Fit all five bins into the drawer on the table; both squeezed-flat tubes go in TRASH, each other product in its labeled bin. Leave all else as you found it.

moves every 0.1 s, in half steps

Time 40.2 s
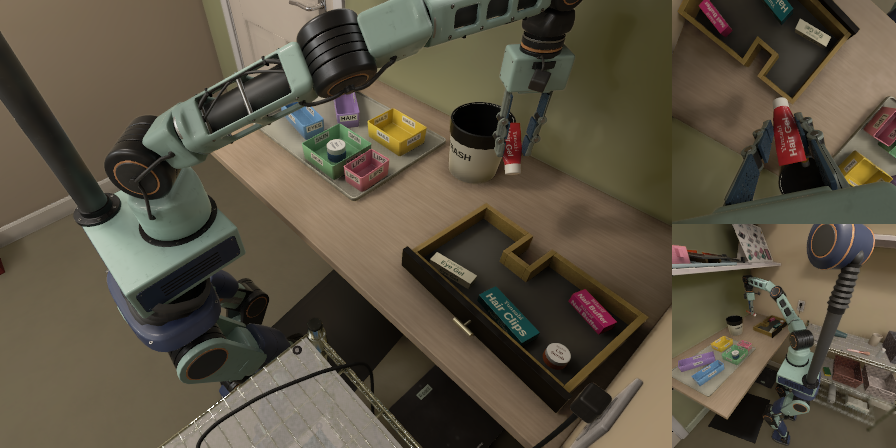C547 R579630420499600496400500504038e497568391

R491476582526528496500
R491476582526526496500
R492482586521522497500
R491486592519518497500
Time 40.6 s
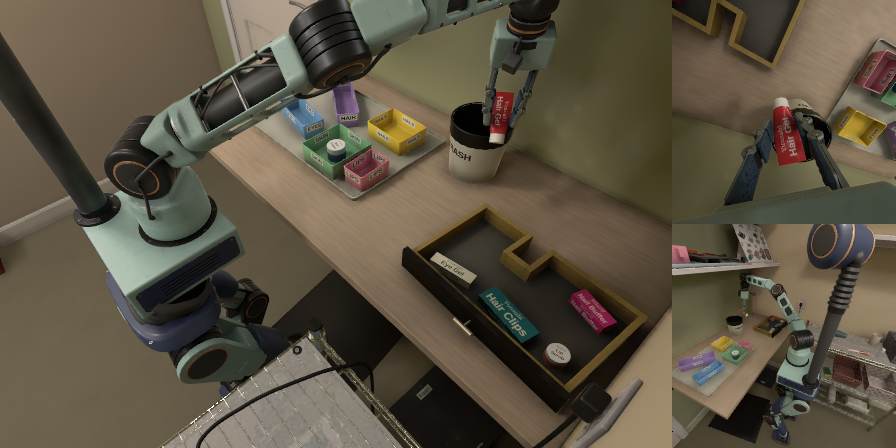C547 R576625438502599513403499523038e495565391

R491496589512512498500
R491504576
R494506555
R496504532502500499500
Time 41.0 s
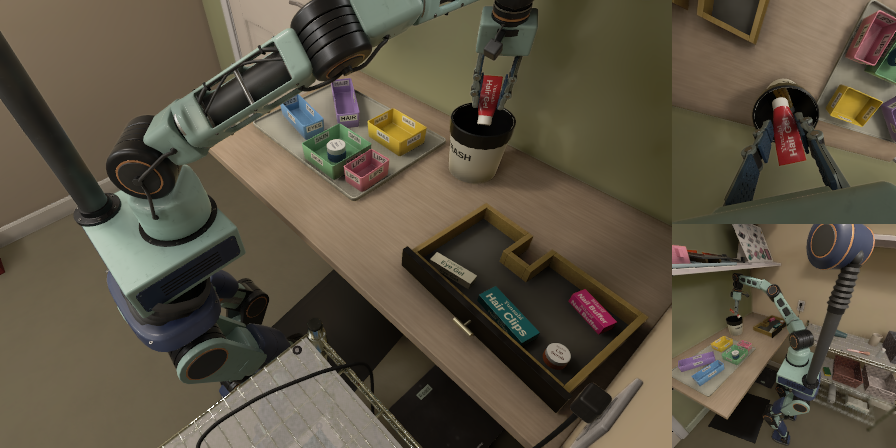C547 R575626453504599516403499526038e495565398

R499502514
hold
R500500500
hold
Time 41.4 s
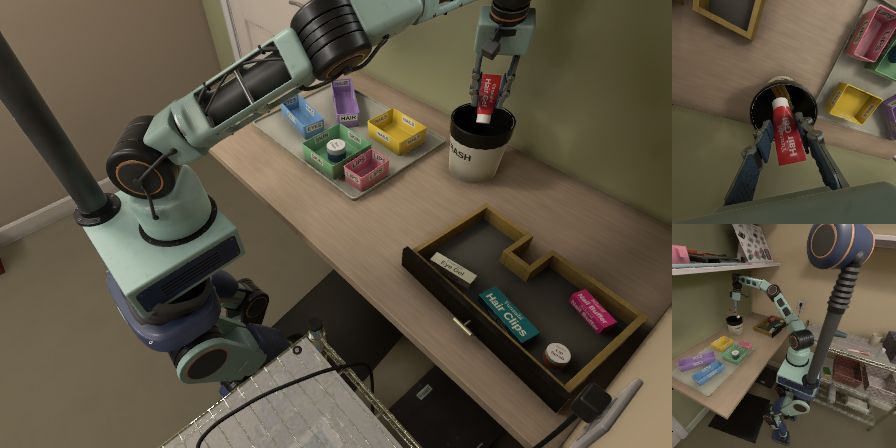C547 R575626454504598517404499526038e495565399

R500500500
R503508503
R502520506
R501538504499500498500
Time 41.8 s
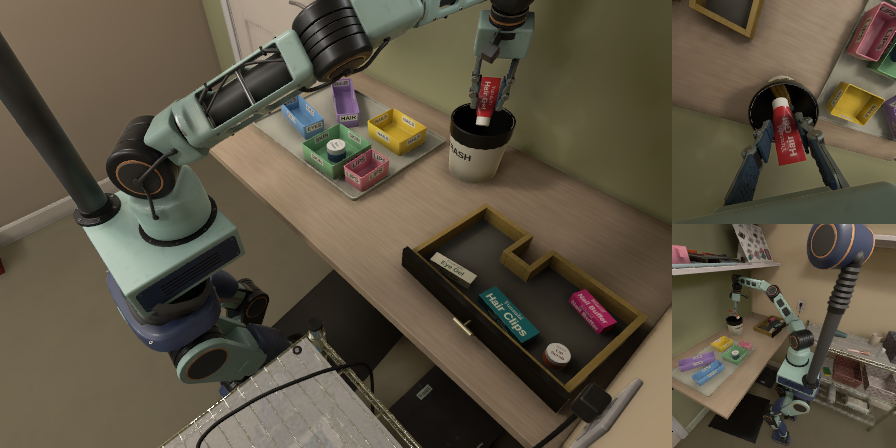C547 R575629455504598517404500526038e496566399

R500552503
R500558500
R500560497
R499558498
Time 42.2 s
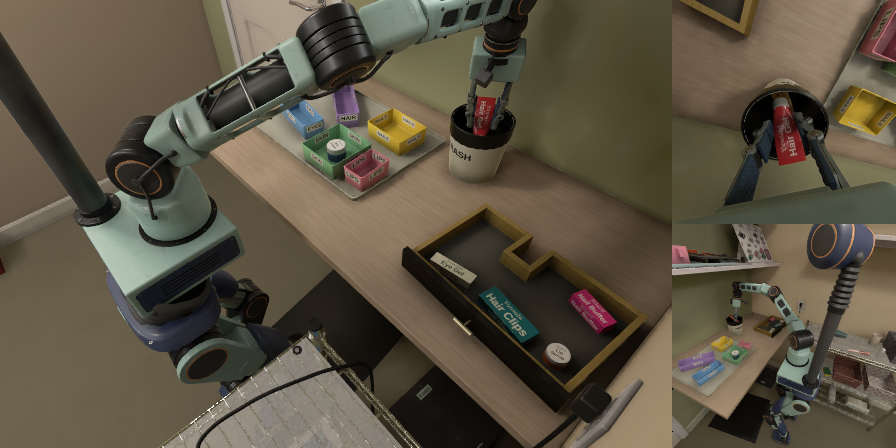C547 R575642455505599516404500526038e497568396

R500554500
R500542500
R500528500500500500510
R500512500500500500506
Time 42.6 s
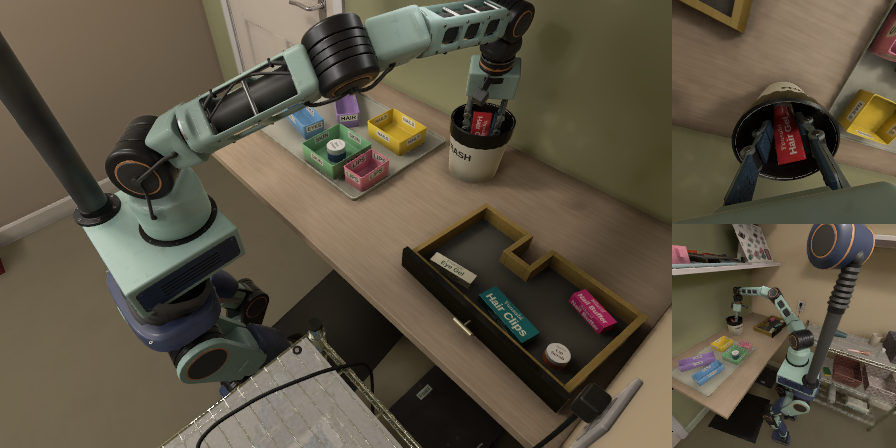C547 R575649455505599516404500526041e498571395

hold
R500500500
hold
hold
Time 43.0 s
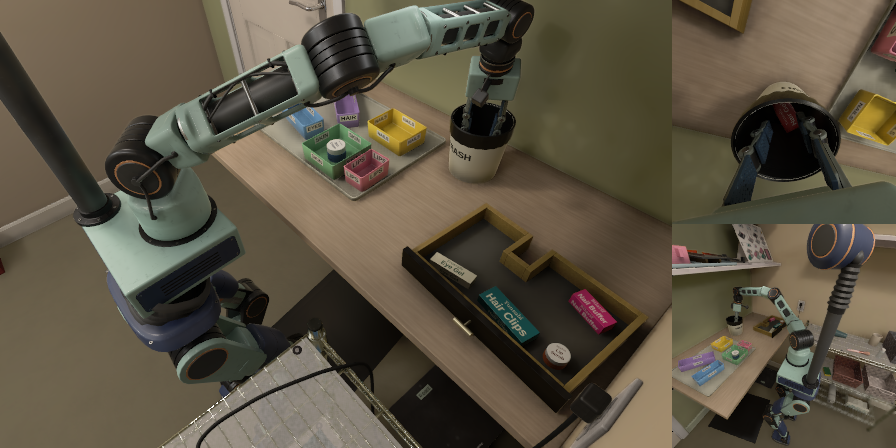C547 R575650455505599517404500526045e498571395

hold
R500488500
R500474500
R500452500
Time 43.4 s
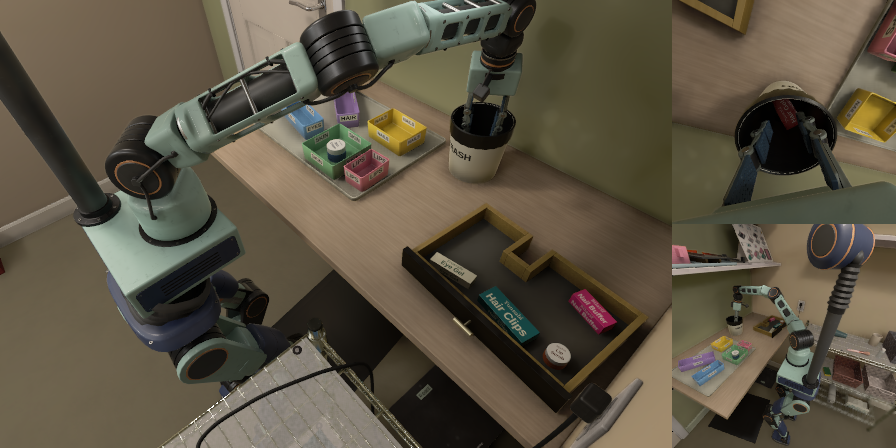C547 R575646455505599517404500526045e498570395

R499434498
R501422492498498501500
R501424476496496501500
R502456443491490502500
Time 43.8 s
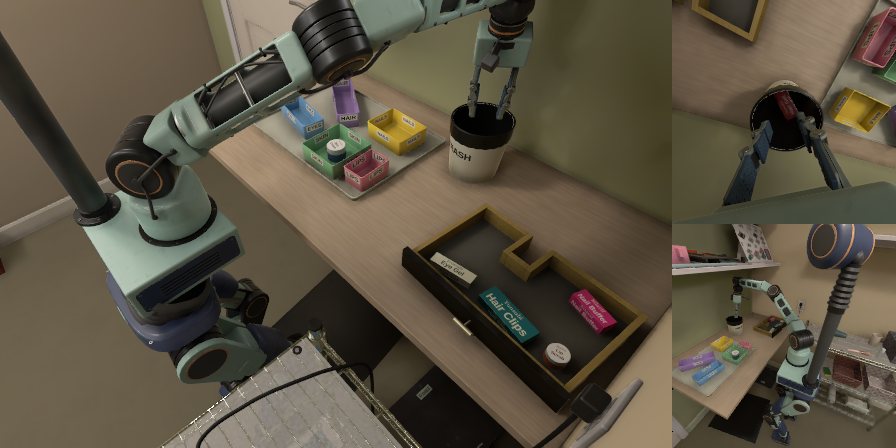C547 R575630451504599515403500524045e496566397

R504488412487484503500
R507512397485482504500
R505518398483482504500
R504520397481482503500
